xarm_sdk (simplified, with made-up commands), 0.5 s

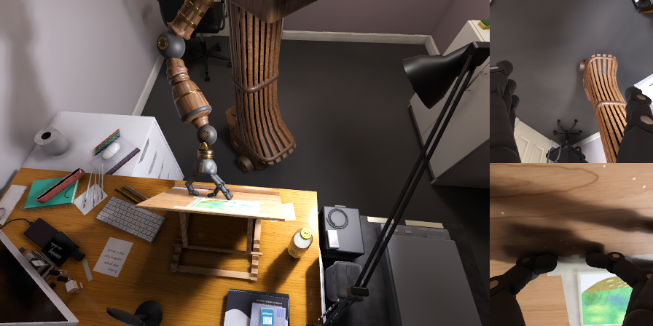R 405 -701 882, 57 -58 -58, 71 70 0, 31, tips 0 -25 129, 23 102 129, 0 23 130, -23 102 129. L 434 371 1304, 0 0 -100, 0 -100 0, 126, tips 0 76 145, 23 -74 147, 0 -74 147, -23 -74 147. Camera 819 -799 1752, -42 31 -85, 63 78 -3
right.set_servo_cartesian([405.3, -700.7, 882.3, 179.9, 54.4, 134.7])
right.set_gripper_position(206)
right.move_thumb(0.0, -25.1, 128.6)
right.move_index(23.0, 102.1, 129.3)
right.move_middle(0.0, 23.2, 129.8)
right.move_ring(-23.0, 102.2, 129.2)
left.set_servo_cartesian([434.3, 371.4, 1303.8, 179.9, 0.0, 0.0])
left.set_gripper_position(850)
left.move_thumb(0.0, 75.8, 144.9)
left.move_index(23.0, -74.1, 146.5)
left.move_middle(0.0, -74.1, 146.5)
left.move_ring(-23.0, -74.1, 146.5)

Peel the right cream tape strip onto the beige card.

right.set_servo_cartesian([405.4, -701.3, 877.1, 180.0, 54.3, 134.7])
right.set_gripper_position(142)
right.move_thumb(0.0, -21.0, 128.5)
right.move_index(23.0, 102.1, 128.9)
right.move_middle(0.0, 17.4, 130.7)
right.move_ring(-23.0, 103.1, 129.3)
left.set_servo_cartesian([435.4, 369.9, 1303.9, 180.0, 0.0, 0.0])
